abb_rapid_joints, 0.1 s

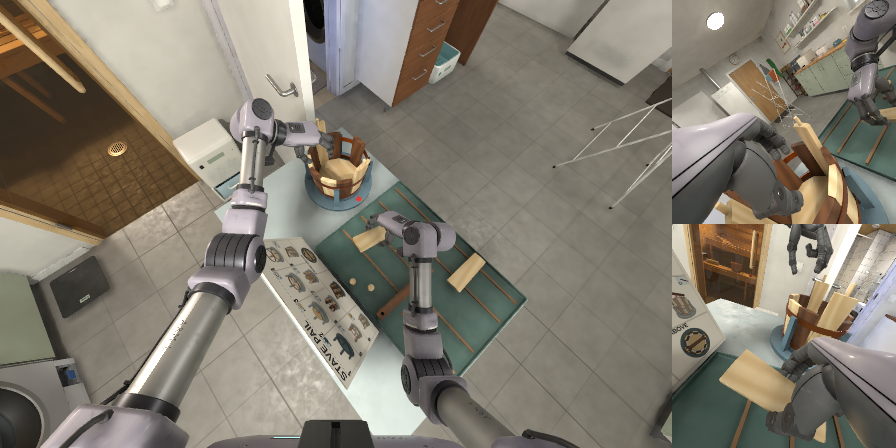R joints 4 -4 104 29 -79 -23, 466 -129 106, -12 30 -95, 87 49 5, 43, tips 15 18 124, 23 76 125, 5 76 125, -12 41 59, -27 38 54. L joints 51 -5 55 49 -85 -67, 671 52 252, 8 -31 -95, -24 92 -32, 50, tips 15 -14 124, 23 -79 126, 5 -79 125, -11 -40 65, -27 -38 59. Torso joints 569. Base. Head 0 69. Camera 216 0 856, 36 0 -93, 0 -100 0
T_ROB_R: MoveAbsJ [3.8,-4.5,103.6,29.2,-79.5,-22.6], vmax, fine, tool0;
T_ROB_R: g_MoveTo 43.1;
T_ROB_R: Set_thumb [14.8,17.8,124.2];
T_ROB_R: Set_index [23.1,76.0,125.4];
T_ROB_R: Set_middle [5.0,75.8,125.1];
T_ROB_R: Set_ring [-11.5,40.5,58.8];
T_ROB_R: Set_little [-27.2,38.1,54.0];
T_ROB_L: MoveAbsJ [50.6,-5.2,55.0,48.7,-84.9,-67.2], vmax, fine, tool0;
T_ROB_L: g_MoveTo 50.0;
T_ROB_L: Set_thumb [14.6,-14.1,124.2];
T_ROB_L: Set_index [23.4,-78.9,125.7];
T_ROB_L: Set_middle [5.0,-79.3,125.0];
T_ROB_L: Set_ring [-11.3,-40.2,65.4];
T_ROB_L: Set_little [-27.1,-37.7,59.2];
Set_torso [568.8];
Set_base [0.0,0.0,0.0];
Set_head [0.1,68.8];

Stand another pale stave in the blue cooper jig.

T_ROB_R: MoveAbsJ [9.5,-3.8,100.9,35.7,-80.9,-4.6], vmax, fine, tool0;
T_ROB_R: g_MoveTo 28.1;
T_ROB_R: Set_thumb [15.9,28.0,123.2];
T_ROB_R: Set_index [22.1,70.0,124.4];
T_ROB_R: Set_middle [5.0,70.6,124.2];
T_ROB_R: Set_ring [-11.5,41.3,56.5];
T_ROB_R: Set_little [-27.2,39.1,52.0];
T_ROB_L: MoveAbsJ [49.7,-4.4,59.4,58.9,-92.7,-55.6], vmax, fine, tool0;
T_ROB_L: g_MoveTo 49.8;
T_ROB_L: Set_thumb [14.7,-13.6,124.2];
T_ROB_L: Set_index [23.3,-78.7,125.6];
T_ROB_L: Set_middle [5.0,-79.3,124.9];
T_ROB_L: Set_ring [-11.5,-40.2,65.5];
T_ROB_L: Set_little [-27.4,-37.9,59.5];
Set_base [-0.1,-0.1,0.0];
